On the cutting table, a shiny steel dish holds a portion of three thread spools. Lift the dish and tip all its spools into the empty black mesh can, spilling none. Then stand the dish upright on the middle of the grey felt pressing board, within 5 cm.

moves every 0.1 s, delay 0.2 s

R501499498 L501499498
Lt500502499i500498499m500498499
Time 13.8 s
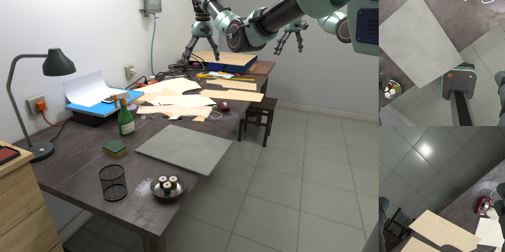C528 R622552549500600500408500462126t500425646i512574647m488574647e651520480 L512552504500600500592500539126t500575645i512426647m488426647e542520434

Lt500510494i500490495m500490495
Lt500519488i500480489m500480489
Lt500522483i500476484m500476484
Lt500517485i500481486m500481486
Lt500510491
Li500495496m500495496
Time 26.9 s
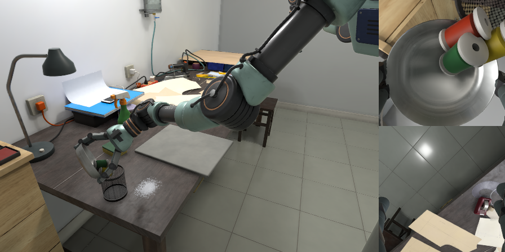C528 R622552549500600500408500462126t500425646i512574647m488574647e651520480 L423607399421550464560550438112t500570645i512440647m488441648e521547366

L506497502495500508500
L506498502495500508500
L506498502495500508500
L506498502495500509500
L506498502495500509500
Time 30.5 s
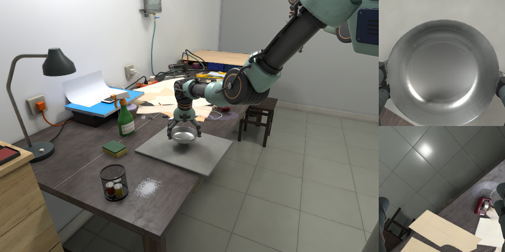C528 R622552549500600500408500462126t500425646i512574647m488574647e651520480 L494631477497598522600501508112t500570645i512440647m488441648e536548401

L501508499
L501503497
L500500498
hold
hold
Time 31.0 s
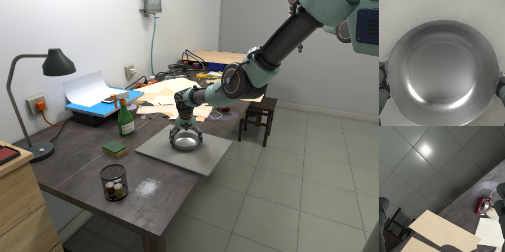C528 R622552549500600500408500462126t500425646i512574647m488574647e651520480 L495638479498597524600500508112t500570645i512440647m488442648e536546404

hold
Lt500489503i500511502m500508501
Lt500501500i500500501m500500501
Lt500501500i500499500m500498500
Lt500502500i500498500m500497500
Lt500502500i500497500m500497500
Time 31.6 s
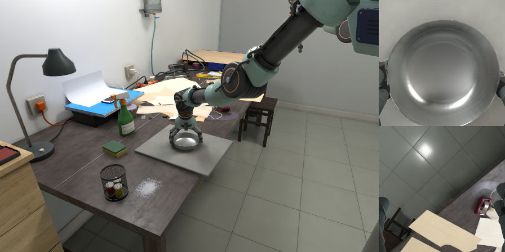C528 R622552549500600500408500462126t500425646i512574647m488574647e651520480 L494638479498597524600500508115t500572644i512439647m488440648e536546405

Lt500505500i500491500m500491500
Lt500510497i500481496m500482496
Lt500508497i500485495
Lt500504498i500492496m500490496
hold
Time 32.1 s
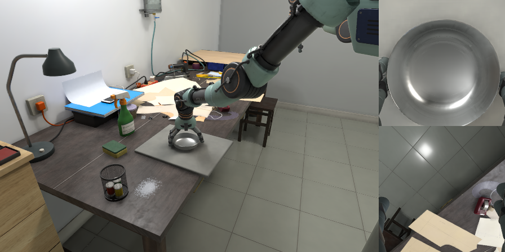C528 R622552549500600500408500462126t500425646i512574647m488574647e651520480 L494638478498597524600500508126t500581643i512424645m488426646e536546405

Lt500499500
hold
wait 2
L501496498
L501491498
L501482497
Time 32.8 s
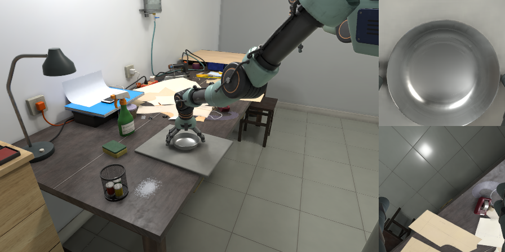C528 R622552550500600500408500462126t500425646i512574647m488574647e651520480 L495638478498597524600500508126t500582642i512420642m488419643e536546404

L501472496
L501465494
L502460494
L501460494
L501464495
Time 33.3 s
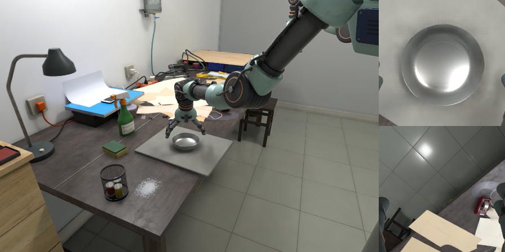C528 R622552549500600500408500462126t500425646i512574647m488574647e651520480 L495624477498597525600500508126t500582642i512420642m488419643e536551395

L501471496
L501481497
L501489498
hold
L501498499
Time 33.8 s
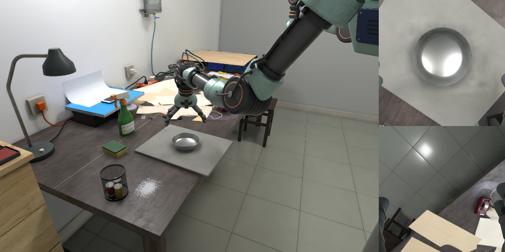C528 R622552549500600500408500462126t500425646i512574647m488574647e651520480 L495611475498597524600500508126t500582642i512420642m488419643e535552391

hold
hold
hold
hold
L500499499
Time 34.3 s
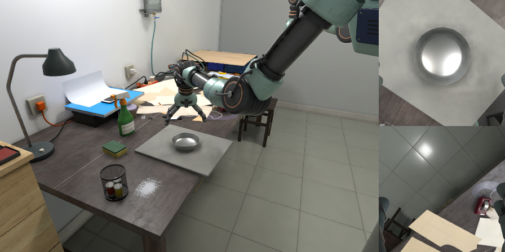C528 R622552549500600500408500462126t500425646i512574647m488574647e651520480 L495611475498597524600500508126t500582642i512420642m488419643e535552391

hold
L500499499
hold
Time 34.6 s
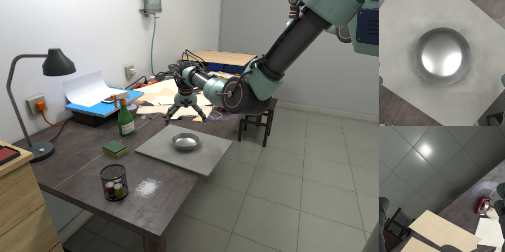C528 R622552549500600500408500462126t500425646i512574647m488574647e651520480 L495611475498597524600500508126t500582642i512420642m488419643e535551391

hold
hold
hold
hold
hold
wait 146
done
